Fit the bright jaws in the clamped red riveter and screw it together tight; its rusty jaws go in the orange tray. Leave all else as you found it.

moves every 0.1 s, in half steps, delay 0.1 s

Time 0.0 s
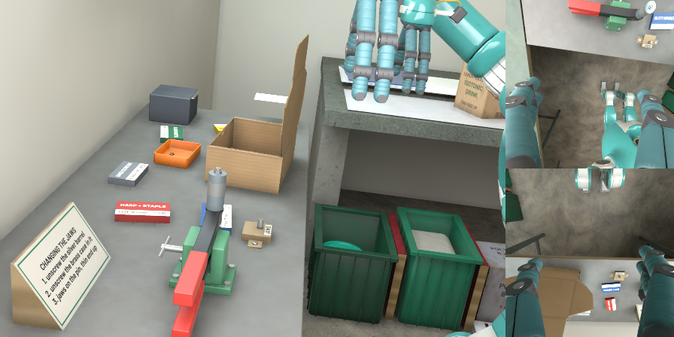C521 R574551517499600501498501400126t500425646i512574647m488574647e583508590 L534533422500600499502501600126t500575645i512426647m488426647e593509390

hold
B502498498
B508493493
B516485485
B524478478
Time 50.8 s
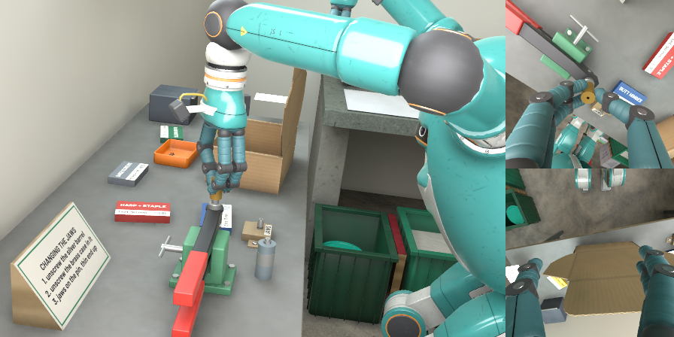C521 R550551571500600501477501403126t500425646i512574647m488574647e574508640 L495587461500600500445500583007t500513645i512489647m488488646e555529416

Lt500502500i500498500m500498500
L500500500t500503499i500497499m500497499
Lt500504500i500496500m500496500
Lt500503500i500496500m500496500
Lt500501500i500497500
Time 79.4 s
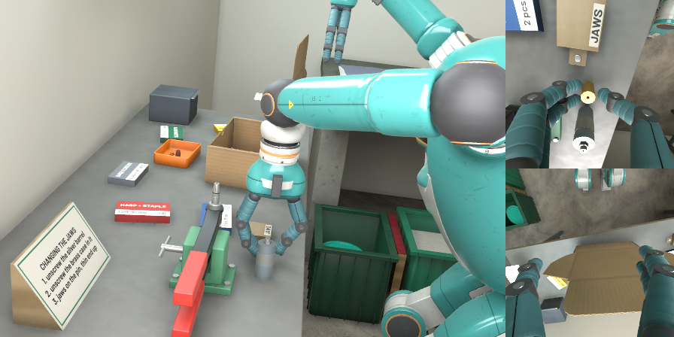C521 R550551571500600501477501403126t500425646i512574647m488574647e574508640 L518614465500600500600500498021t500519645i512482646m488481646e564536409

L500498500500498500500t500496500i500505500m500505500
Lt500496500i500505500m500505500
L498500499500498500500t500496500m500505500
Lt500501500i500500499m500502500
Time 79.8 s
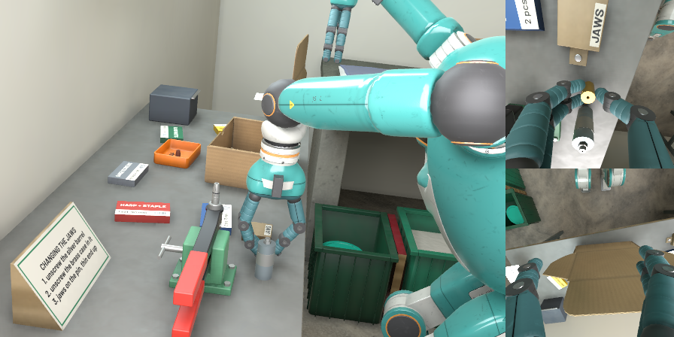C521 R550551571500600501477501403126t500425646i512574647m488574647e574508640 L518614465500600500600500499011t500515645i512486647m488487647e564536409

L500498500t500495498i500504498m500504498
L502484501t500489495i500508496m500508496
L502466501500496500500t500484493i500511496m500511495
L500448500500484500500m500510496
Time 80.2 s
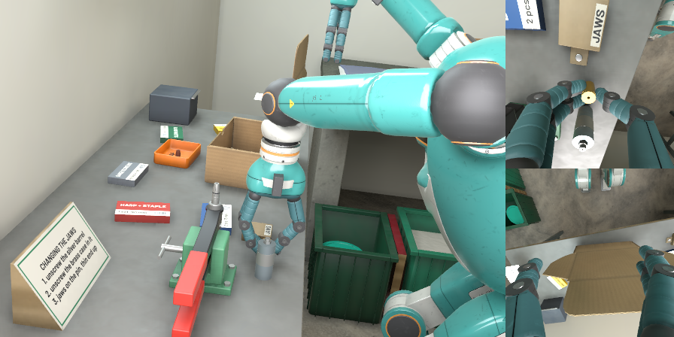C521 R550551571500600501477501403126t500425646i512574647m488574647e574508640 L518613465500600500600500500009t500514645i512488646m488489646e565536409

L500436500501464498500t500487494i500511496
L500420500501436498500
L499410502500412500500
L497408501500402500500
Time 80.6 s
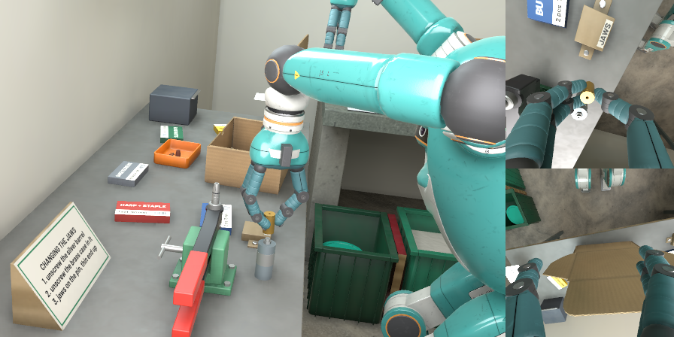C521 R550551571500600501477501403126t500425646i512574647m488574647e574508640 L518599465500600500596500527007t500513644i512488646m488489646e567534408

L494412500502398501500
L480424498501398498500
L464438495501398498500
L446456491500398500500
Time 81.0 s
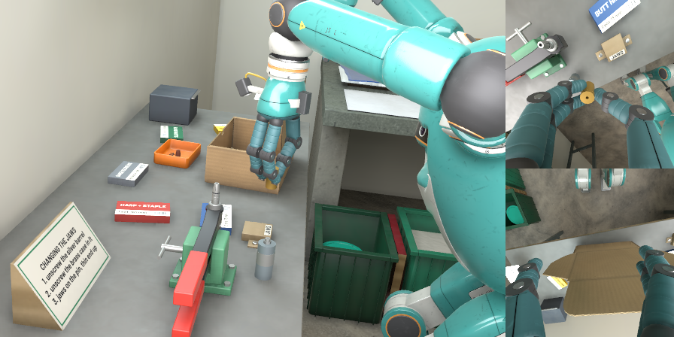C521 R550551571499600501477501403126t500425646i512574647m488574647e574508640 L516581465500600500553500585007t500513644i512488646m488489646e566533409

L433472487500398500500
L425492486500400500500e458492526
L426508487500406500500e463492524
L449520490500424500500
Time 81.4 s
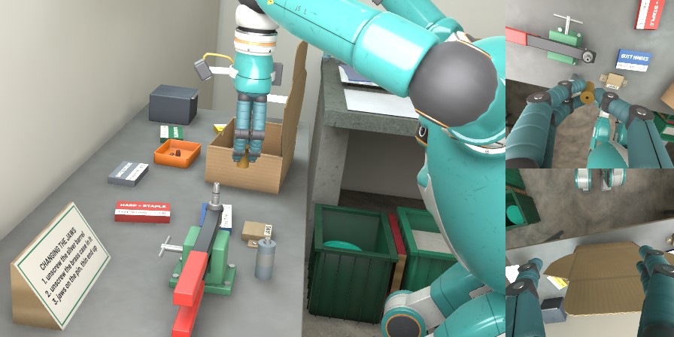C521 R550551571499600501477501403126t500425646i512574647m488574647e574508640 L502574463501600500481500598007t500513644i512488646m488489646e557531414

L475530492500444500500
L492520498499470502500
hold
L500500500
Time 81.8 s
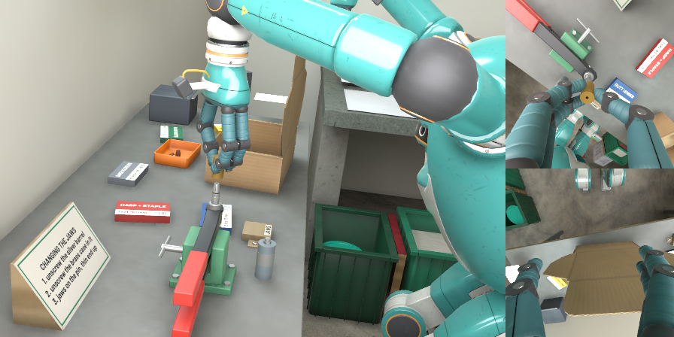C521 R550551571500600501477501403126t500425646i512574647m488574647e574508640 L495579461500600500442500582007t500513644i512488646m488489646e554532416

hold
L500502500498500499500
L499508502495500496500
L499514504494500494500
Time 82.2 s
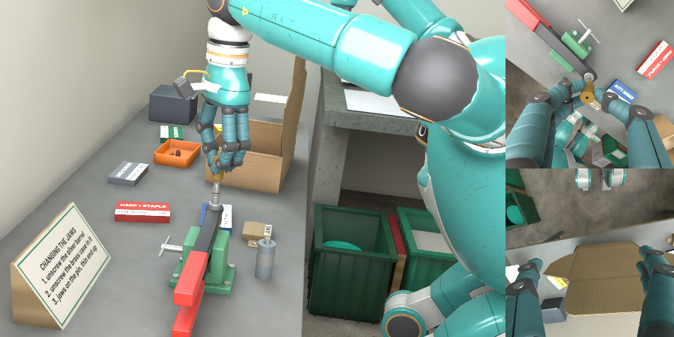C521 R550551571500600501477501403126t500425646i512574647m488574647e574508640 L495579461500600499442501581007t500513644i512488646m488489646e554532416

L499522502
L500526500497500497500
L500524500498500499500
L499520502
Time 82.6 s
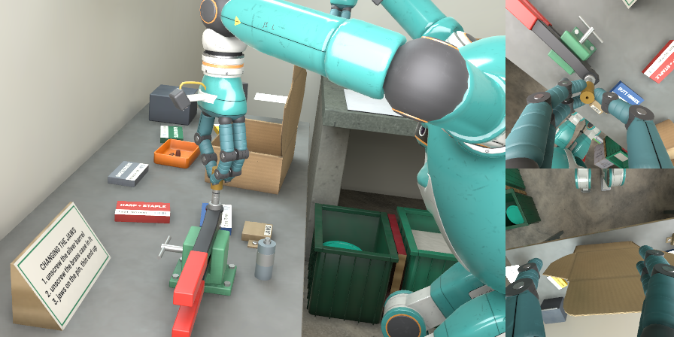C521 R550551571500600501477501403126t500425646i512574647m488574647e574508640 L495584462504600496442505581007t500513644i512488646m488489646e552532417

L500518500
L500514500500508500500
L500508500500544500500
L502502501502584501500
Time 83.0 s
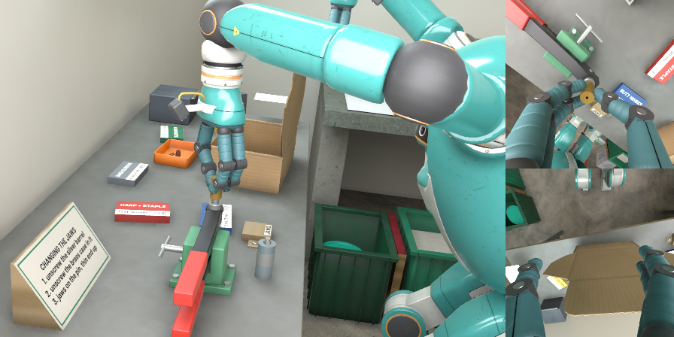C521 R550551571500600501477501403126t500425646i512574647m488574647e574508640 L495587462503600496447505585007t500512644i512488646m488489646e552533417

L502502501502604501500
L503502499502608501500
L503500499502608501500
L501502498502608501500
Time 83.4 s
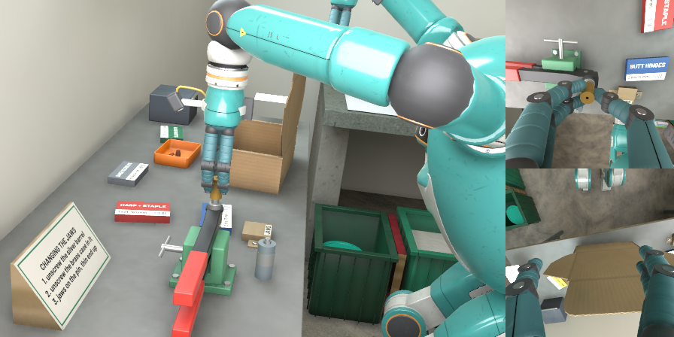C521 R550551571499600501477501403126t500425646i512574647m488574647e574508640 L496587462500600496519504598007t500513644i512488646m488489646e553533416

L501502498502608501500
L501502498501608498500e507494498
L499502497501608498500
L499500497501610498500
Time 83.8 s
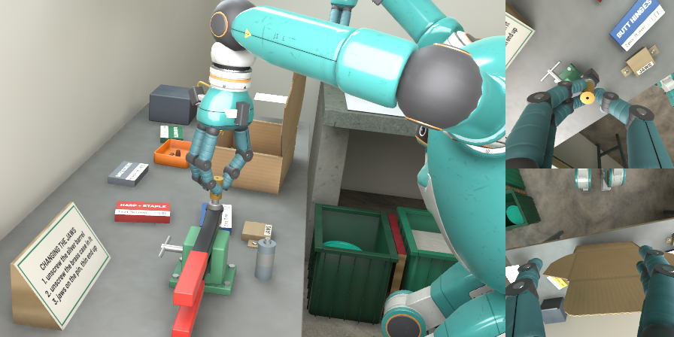C521 R550551571500600501477501403126t500425646i512574647m488574647e574508640 L496587461498600498583502555007t500513644i512488646m488489646e555533415

L499502497501608498500
L498502499501608498500
L498502499501608498500
L498502499498608499500
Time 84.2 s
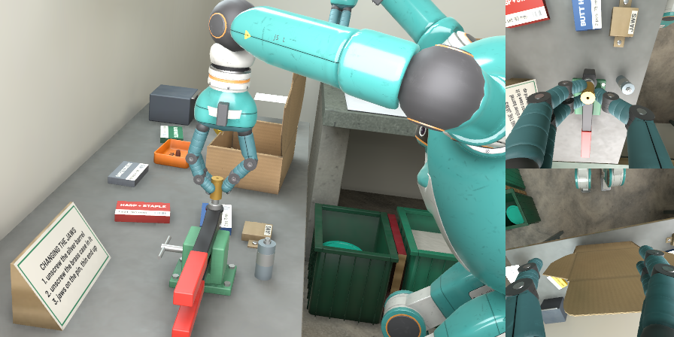C521 R550551571499600501477501403126t500425646i512574647m488574647e574508640 L496587461499600500598501479007t500513644i512488646m488490646e556533414

L498502499498608499500
L498502499498610499500
L497502501498610499500
L497502501500608500500e497498503
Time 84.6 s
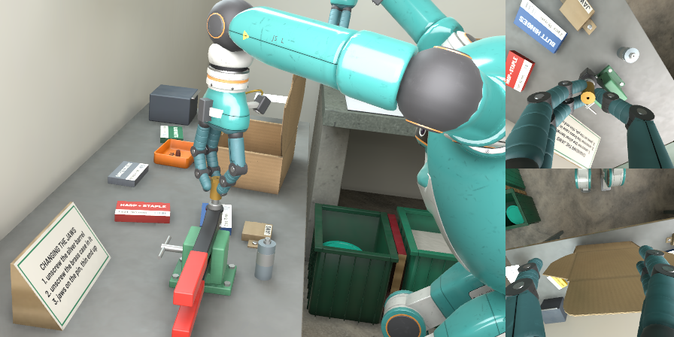C521 R550551571499600501477501403126t500425646i512574647m488574647e574508640 L496588461499600500553500415007t500513644i512488646m488490646e555534414

L497502501500608500500
L497502501498608499500
L497502501498608499500
L497502501500610500500
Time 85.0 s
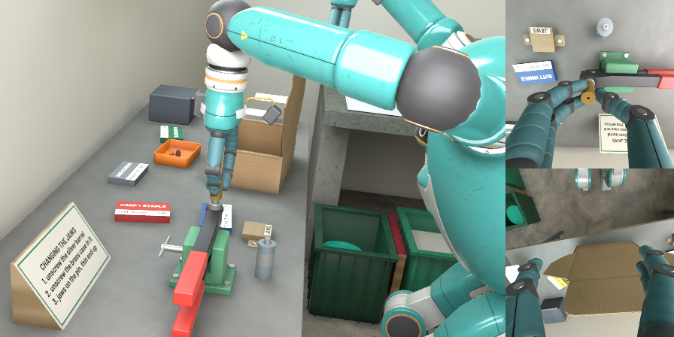C521 R550551571499600501477501403126t500425646i512574647m488574647e574508640 L495588461500600500477500403007t500513645i512488646m488490646e555534415

L497502501500610500500
L497502501498608499500e499494502
L497502501497608501500
L499502502499608502500
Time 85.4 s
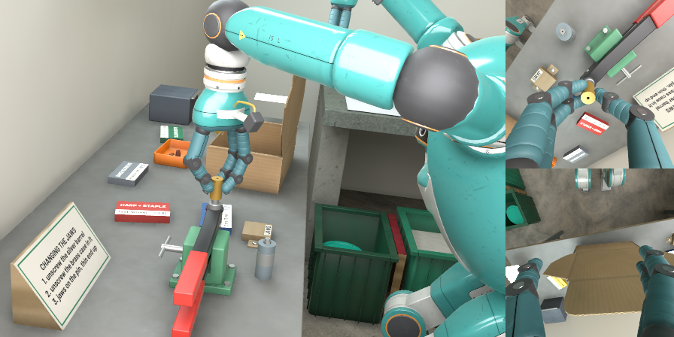C521 R550551571499600501477501403126t500425646i512574647m488574647e574508640 L495588461500600500414500448007t500513644i512488646m488490646e554534415

L499502502500608500500
L499502502500602500500
L499502502500574500500
L498502499500542500500
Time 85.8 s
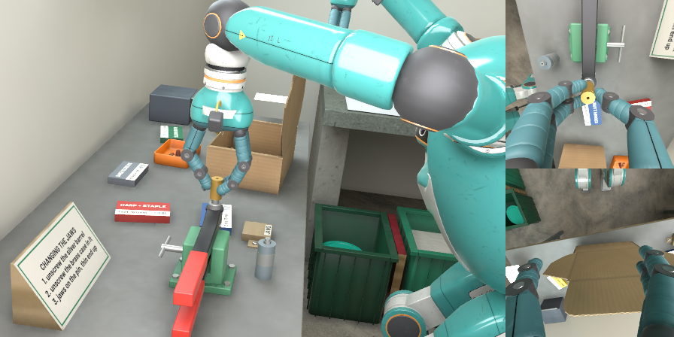C521 R550551571500600501477501403126t500425646i512574647m488574647e574508640 L495588461500600500402500521007t500513644i512488646m488490646e554534415

L498502499500524500500
L498502499499520502500
L500502500499520502500
L498502499500522500500
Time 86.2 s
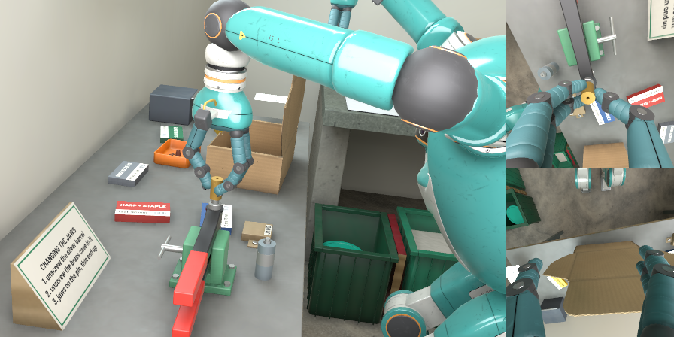C521 R550551571499600501477501403126t500425646i512574647m488574647e574508640 L495588461500600500408500539007t500513644i512488646m488490646e554534415

L498502499500522500500
L498502499500520500500
L497502501500520500500
L500502500500520500500e496514499
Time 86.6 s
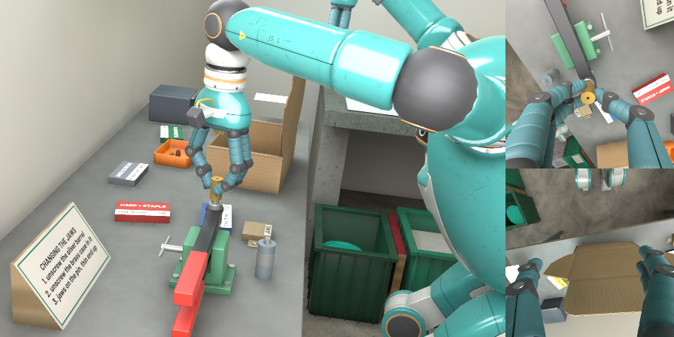C521 R550551571499600501477501403126t500425646i512574647m488574647e574508640 L495588461500600500415500553007t500513644i512488646m488490646e554534415

hold
L498502499500504500500
hold
hold
